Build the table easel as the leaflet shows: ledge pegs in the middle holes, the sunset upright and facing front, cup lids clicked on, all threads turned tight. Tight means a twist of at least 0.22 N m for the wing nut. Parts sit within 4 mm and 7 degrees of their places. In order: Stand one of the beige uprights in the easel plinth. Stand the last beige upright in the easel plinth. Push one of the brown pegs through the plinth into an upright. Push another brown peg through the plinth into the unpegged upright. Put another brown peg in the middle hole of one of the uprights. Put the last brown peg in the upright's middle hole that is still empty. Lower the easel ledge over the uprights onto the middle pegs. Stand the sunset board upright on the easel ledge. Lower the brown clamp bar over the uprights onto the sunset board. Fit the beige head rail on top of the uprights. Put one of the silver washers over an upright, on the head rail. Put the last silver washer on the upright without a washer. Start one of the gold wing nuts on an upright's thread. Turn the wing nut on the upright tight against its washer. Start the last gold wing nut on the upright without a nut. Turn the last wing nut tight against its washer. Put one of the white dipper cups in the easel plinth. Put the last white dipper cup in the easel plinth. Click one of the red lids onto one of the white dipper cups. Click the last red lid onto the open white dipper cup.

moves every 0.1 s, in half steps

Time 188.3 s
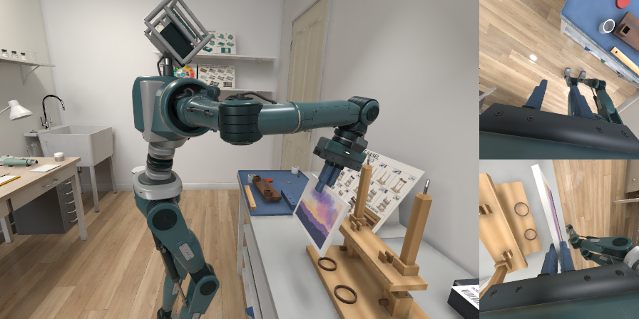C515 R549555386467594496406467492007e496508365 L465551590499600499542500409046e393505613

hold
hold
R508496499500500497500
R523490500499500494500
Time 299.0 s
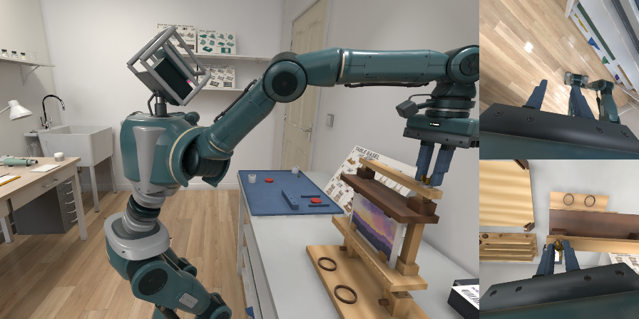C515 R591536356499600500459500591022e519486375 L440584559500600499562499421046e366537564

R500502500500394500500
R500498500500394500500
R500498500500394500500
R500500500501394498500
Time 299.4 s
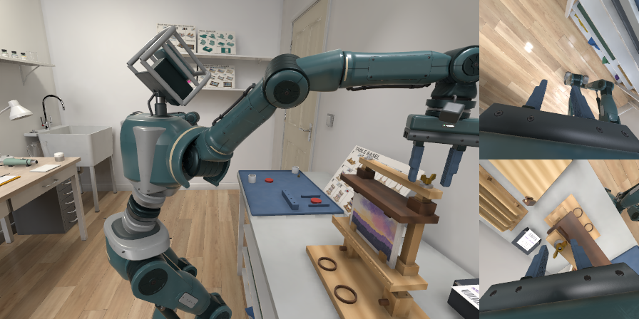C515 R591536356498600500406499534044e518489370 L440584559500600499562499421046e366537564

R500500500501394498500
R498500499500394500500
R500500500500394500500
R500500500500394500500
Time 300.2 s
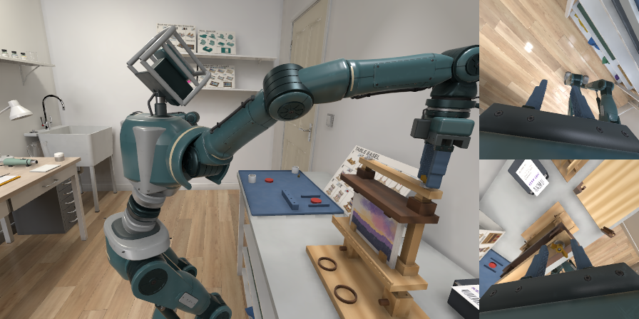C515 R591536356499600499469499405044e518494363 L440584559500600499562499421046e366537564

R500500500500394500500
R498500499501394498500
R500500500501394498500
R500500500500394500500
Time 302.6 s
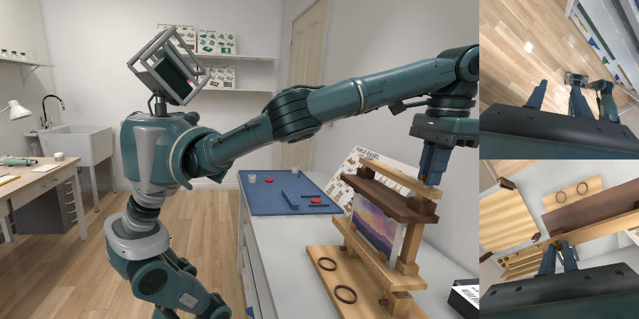C515 R591535356499600499507501600013e520504356 L440584559500600499562499421046e366537564

hold
R500500500500508500500
R500500500500544500500
R500500500500582500500
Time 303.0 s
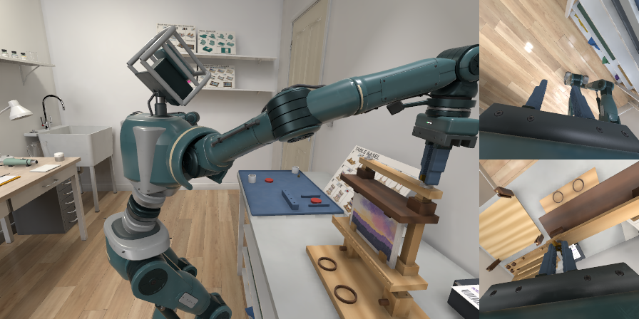C515 R591535356499600499521501598012e520504356 L440584559500600499562500421046e366537564

R500500500500600500500
R500500500500604500500
R500500500499606502500
R500500500499604502500
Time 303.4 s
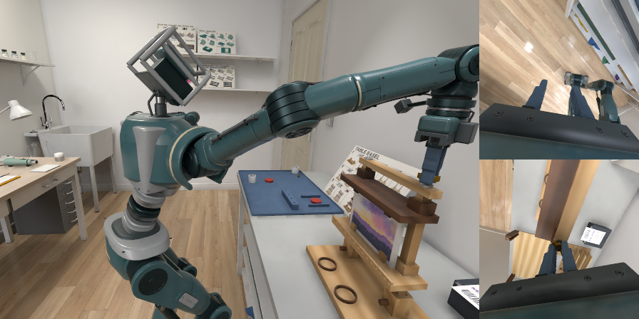C515 R591535356499600499588502547012e519502357 L440584559500600499562500421046e366537564

R500500500500604500500
R500500500500604500500
R500500500499604502500
R500500500499604502500
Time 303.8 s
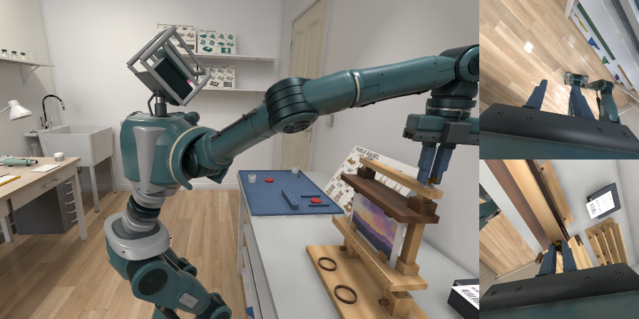C515 R591535356499600500596501472012e519500358 L440584559500600499562500421046e366537564

R500500500499604502500
R500500500499604502500
R500500500499606502500
R500500500499606502500
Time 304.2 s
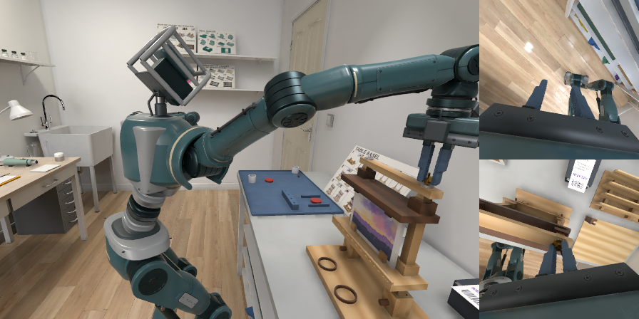C515 R591535356499600500547500412012e518497360 L440584559500600499562500421046e366537564

R500500500499604502500
R500500500500604500500
R500500500500604500500
R500500500499604502500
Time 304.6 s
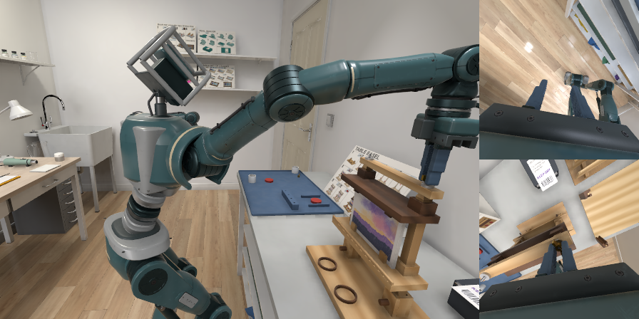C515 R591535356499600500472500404012e518495362 L440584559500600499562500421046e366537564

R500500500499604502500
R500500500499604502500
R500500500499604502500
R500500500499604502500
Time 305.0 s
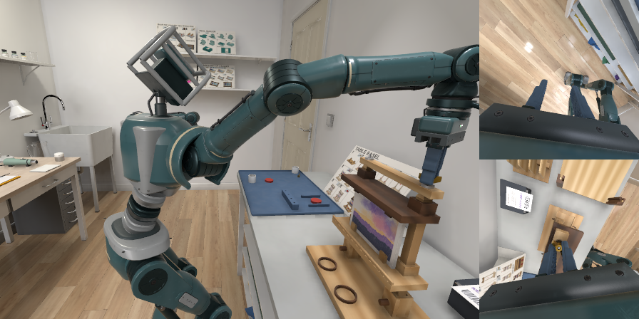C515 R591535356499600500412499452012e518492365 L440584559500600499562500421046e366537564

R500500500499604502500
R500500500499604502500
R500500500499604502500
R498500499499604502500
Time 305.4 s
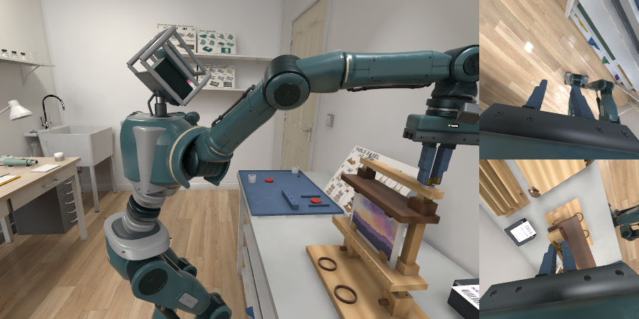C515 R591535356499600500402499518012e518489369 L440584559500600499562500421046e366537564

R498500499499604502500
R499500502499604502500
R499500502499604502500
R500500500499604502500
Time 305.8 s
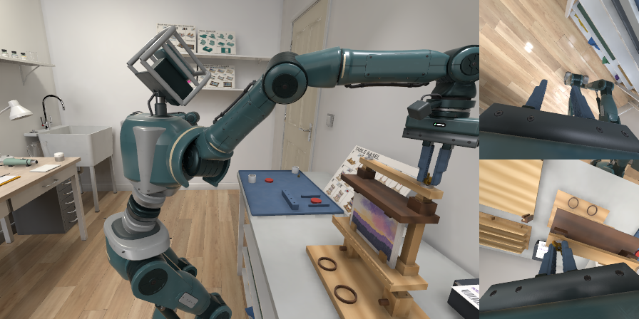C515 R591535356499600499451500587012e518487373 L440584559500600499562500421046e366537564

R500500500499604502500
R500500500500598500500
R500500500500560500500
R500500500500522500500
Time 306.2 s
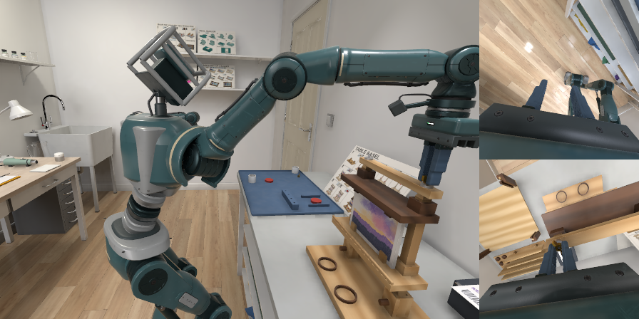C515 R591535356499600499505501600012e519485378 L440584559500600499562500421046e366537564

hold
hold
R500500500500454500532
R500500500500410500500
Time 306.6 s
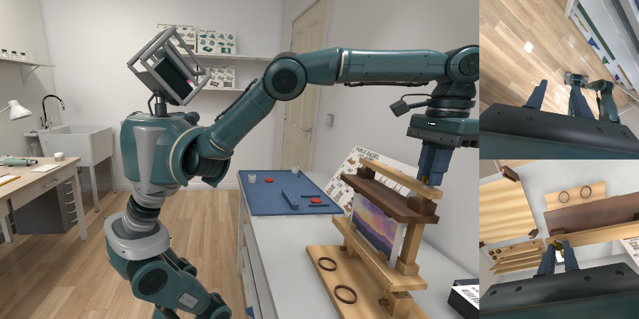C515 R591535356499600499483501599021e519486377 L440584559500600499562499421046e366537564

R500500500502394501500
R500500500502394501500
R498500499500394500500
R498500499501394498500
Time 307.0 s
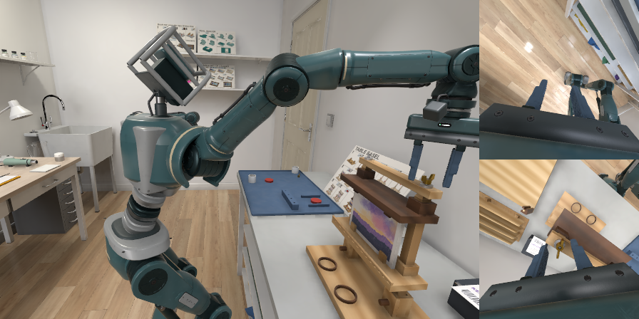C515 R590535356499600499418499557044e518488372 L440584559500600499562499421046e366537564

R500500500501394498500
R500500500500394500500
R500500500500394500500
R500500500500394500500
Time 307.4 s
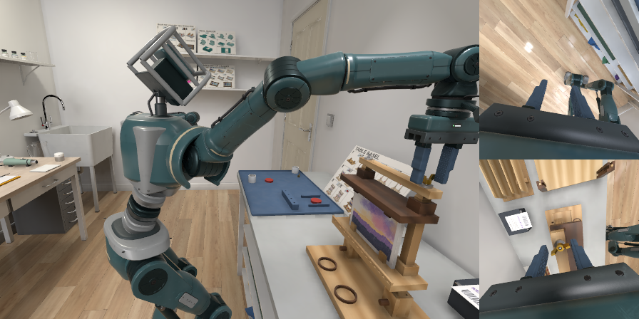C515 R591535356499600499402498481044e518490367 L440584559500600499562499421046e366537564

R500500500500394500500
R500500500501394498500
R500500500501394498500
R500500500500394500500
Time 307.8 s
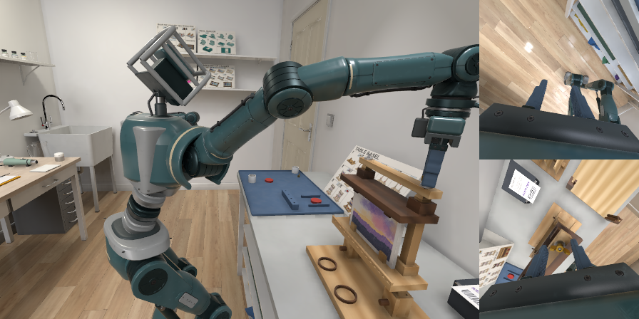C515 R591535356499600500446499416044e518493364 L440584559500600499562499421046e366537564

R500500500500394500500
R500500500500394500500
R500500500501394498500
R500500500503394500500
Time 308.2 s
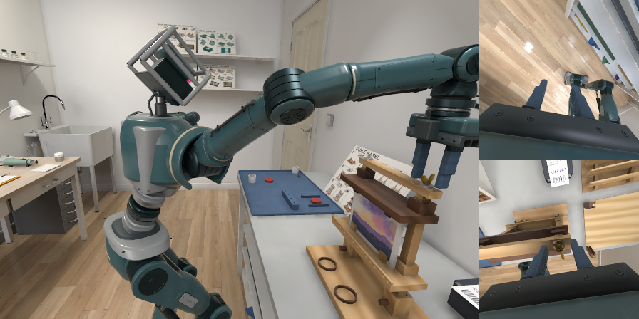C515 R591535356499600499512499401044e518496361 L440584559500600499562499421046e366537564

R500500500500394500500
R500502500500394500500
R500500500500394500500
R498500499500394500500
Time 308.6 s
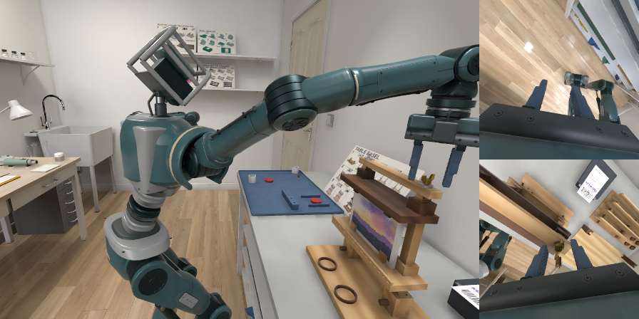C515 R591535356499600499585501448044e519499359 L440584559500600499562499421046e366537564

R500500500501394498500
R500500500503392500500
R500500500500392500500
R500500500500394500500
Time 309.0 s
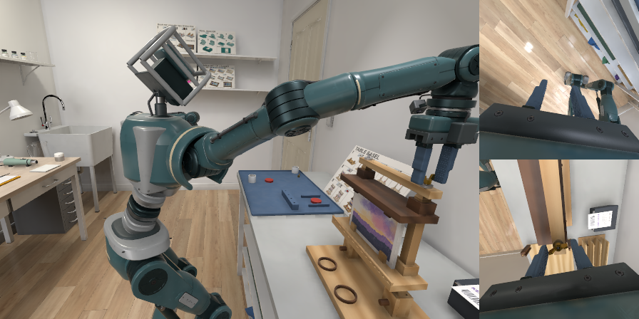C515 R591535355499600499599501516044e519501357 L440584559500600499562500421046e366537564

R499500502500394500500
R500500500500394500500
R500500500500394500500
R500500500500402500500
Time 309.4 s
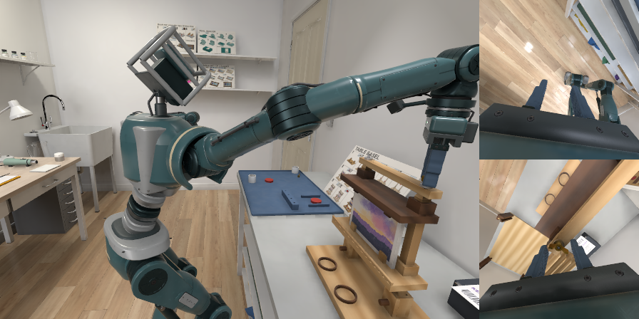C515 R591535356499600499558501582044e520503357 L440584559500600499562499421046e366537564

R500500500501438498500
hold
R500500500500496500500
R500500500499500502460
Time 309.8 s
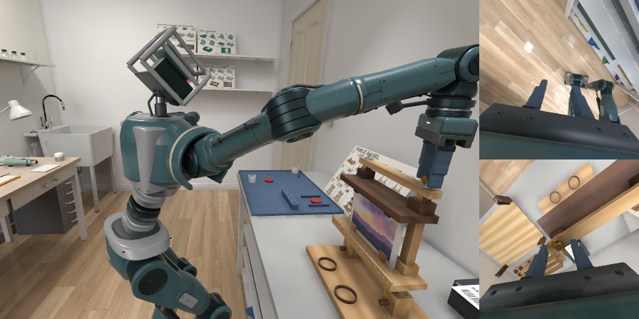C515 R591535356499600499533501594044e520504356 L440584559500600499562499421046e366537564

R500500500500500500460
R500500500500500500460
R500500500500502500466
R500500500
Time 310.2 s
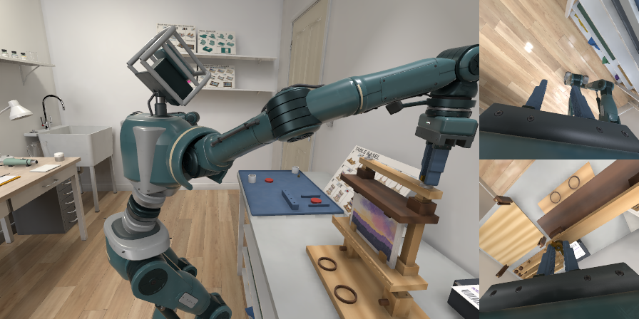C515 R591535356499600499534501594013e520504356 L440584559500600499562500421046e366537564

R500500500500500500500
hold
hold
R500500500500508500500
R500500500500544500500
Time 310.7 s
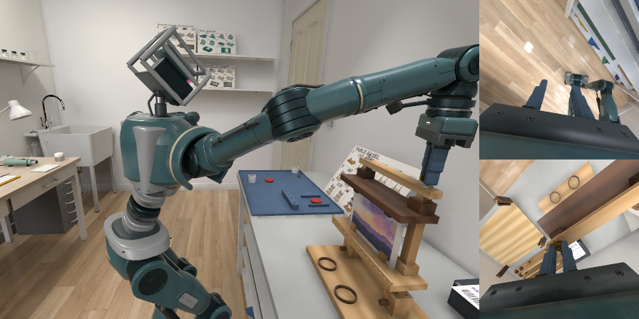C515 R591535356499600499536501593012e520504356 L440584559500600499562499421046e366537564

R500500500500584500500
R500500500499602502500
R500500500499606502500
R500500500500608500500
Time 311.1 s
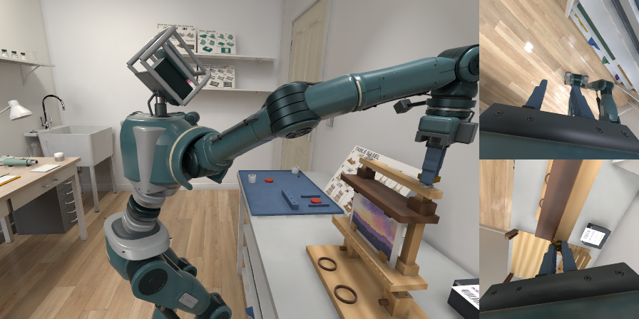C515 R591535356499600499587501549012e519502357 L440584559500600499562500421046e366537564

R500500500500608500500
R500500500499606502500
R500500500499606502500
R500500500499608502500
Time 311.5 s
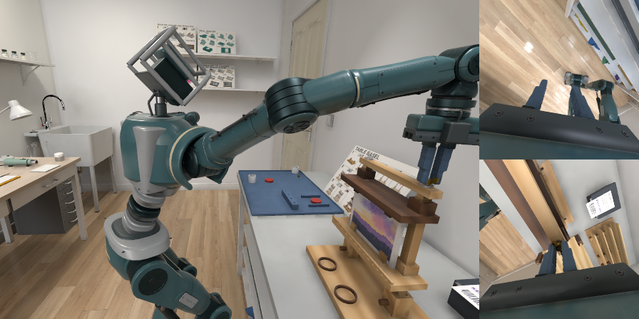C515 R591535356499600500596501471012e519500359 L440584559500600499562500421046e366537564

R500500500500608500500
R500500500500608500500
R500500500499606502500
R500500500499606502500e499494507
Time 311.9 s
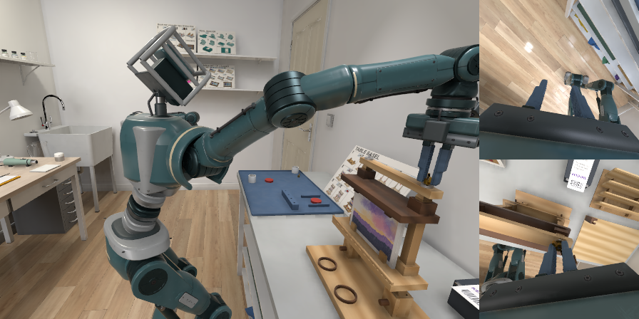C515 R591535356499600500545500411012e518497360 L440584559500600499562500421046e366537564

R500500500499606502500
R500500500499608502500
R500500500499608502500
R500500500499606502500
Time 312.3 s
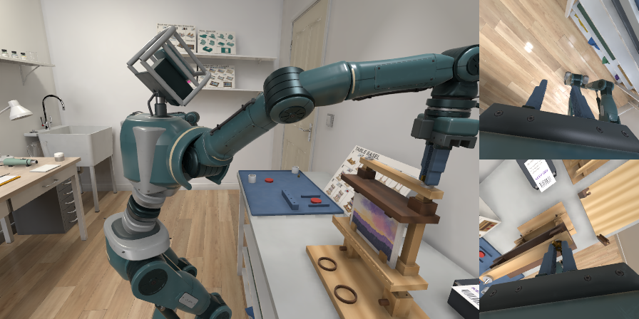C515 R591535356499600500467499406012e518495362 L440584559500600499562499421046e366537564

R500500500499606502500
R500500500499608502500
R500500500499608502500
R500500500499606502500
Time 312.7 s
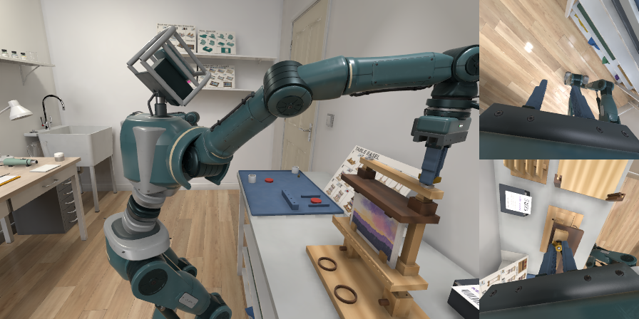C515 R591535356499600500414499449012e518492365 L440584559500600499562500421046e366537564

R500500500499606502500
R500500500499608502500
R498500499499608502500
R497500500499606502500
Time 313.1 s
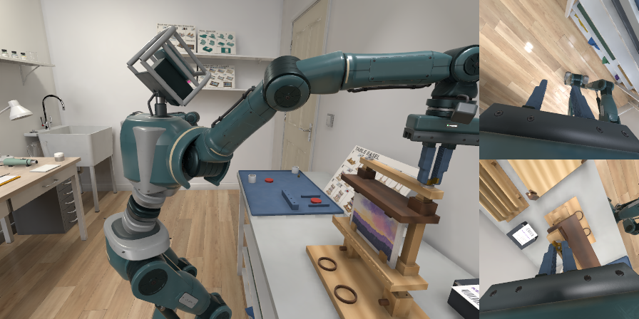C515 R591535356499600500404499527012e518489369 L440584559500600499562500421046e366537564

R499500502499606502500
R500500500499606502500
R500500500499606502500
R500500500500608500500
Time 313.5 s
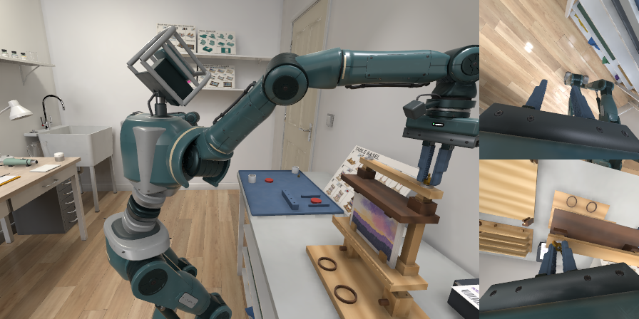C515 R591535356499600499452500588012e518487373 L440584559500600499562500421046e366537564

R500502500500600500500
R500500500500562500500
R500500500500522500500
hold
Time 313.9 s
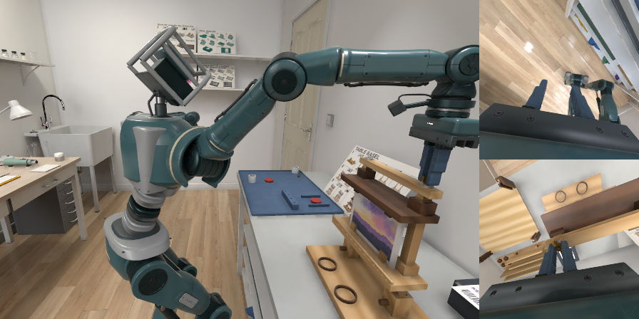C515 R591535356499600500508500600012e519486376 L440584559500600499562500421046e366537564

hold
R500500500500456500532
R500500500500412500500
R500500500500394500500
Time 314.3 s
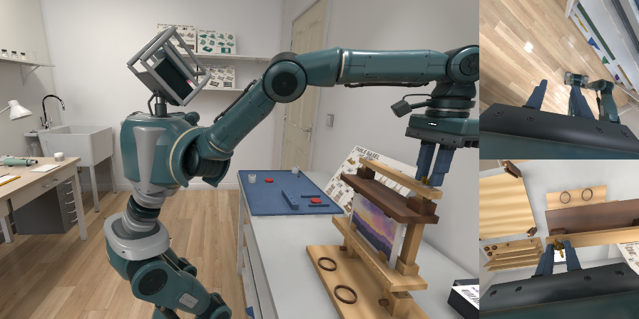C515 R591535356499600500476500597025e518486374 L440584559500600499562499421046e366537564

R500500500500394500500
R500500500500394500500
R500500500500394500500
R500500500500394500500
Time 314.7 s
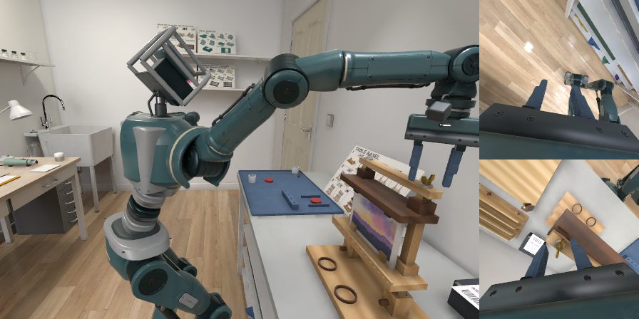C515 R591535356499600499414499550044e518489370 L440584559500600499562499421046e366537564

R500500500500394500500
R500500500500394500500
R500500500500394500500
R500500500502394501500
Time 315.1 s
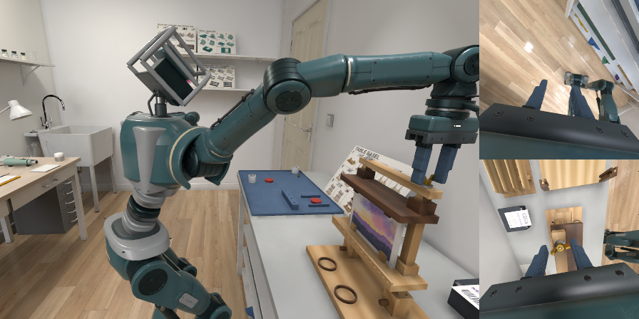C515 R591535356499600499404499473044e518492366 L440584559500600499562499421046e366537564

R500500500503394500500
R500500500501394498500
R500500500501392498500
R500500500500392500500
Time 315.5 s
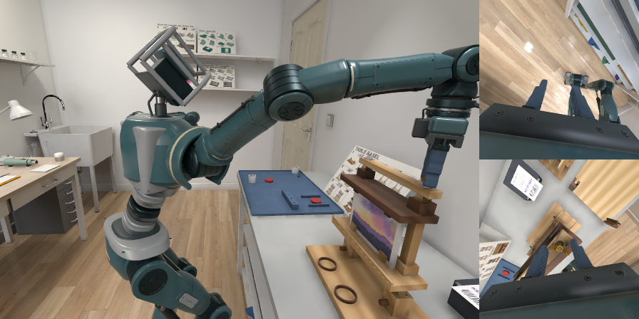C515 R591535356499600500452499412044e518495362 L440584559500600499562499421046e366537564

R500500500500394500500
R500500500501394498500
R498500499501394498500
R498500499500394500500
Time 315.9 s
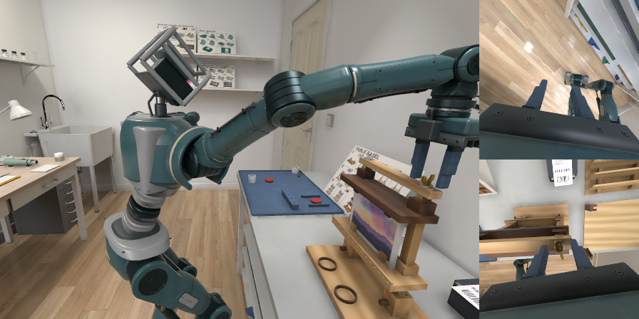C515 R590535356499600500530500405044e518498360 L440584559500600499562499421046e366537564

R500500500500394500500
R500502500500394500500
R500502500501394498500
R500500500501394498500
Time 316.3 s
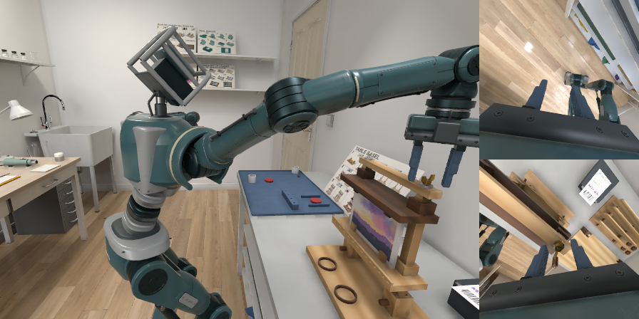C515 R590536356499600499584501446044e519500358 L440584559500600499562499421046e366537564

R500500500500394500500
R500500500500394500500
R500500500500394500500
R500500500500394500500
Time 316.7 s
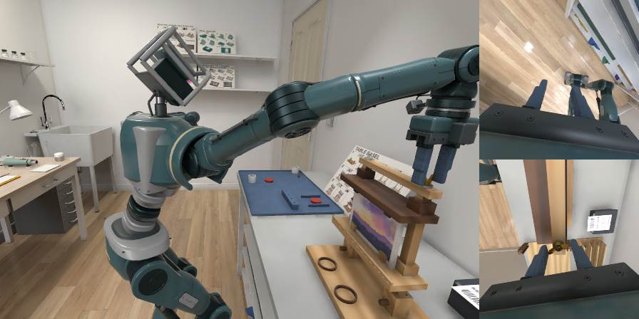C515 R591535356499600499595501532044e519502357 L440584559500600499562499421046e366537564

R500500500500394500500
R500500500502394501500
R500500500502400501500
R500500500501438498500
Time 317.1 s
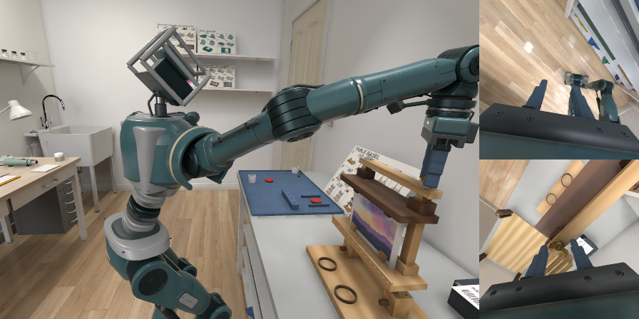C515 R591535356498600499544501590044e520504357 L440584559500600499562499421046e366537564

R500500500500478500500
R500500500500496500500
R500500500500500500460
R500500500500500500460
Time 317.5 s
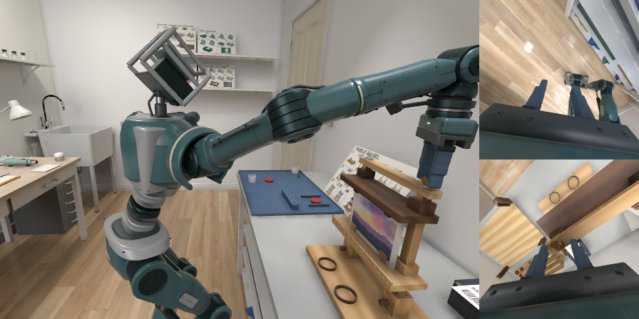C515 R591535356499600500535501594041e520504356 L440584559500600499562499421046e366537564

R500500500500500500460
R500500500500500500467
hold
hold
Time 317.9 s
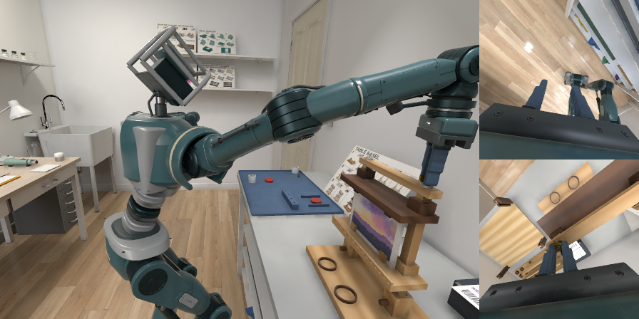C515 R591535356499600500535501594013e520504356 L440584559500600499562499421046e366537564

hold
hold
R500500500500508500500
R500500500500546500500
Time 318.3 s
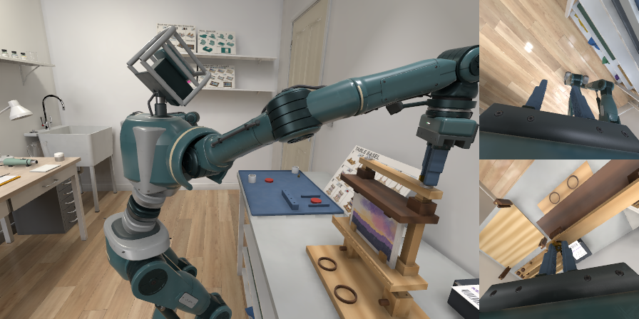C515 R591536356499600500541501591012e520504356 L440584559500600499562499421046e366537564

R500500500500584500500
R500500500499602502500
R500500500499606502500
R500500500499606502500
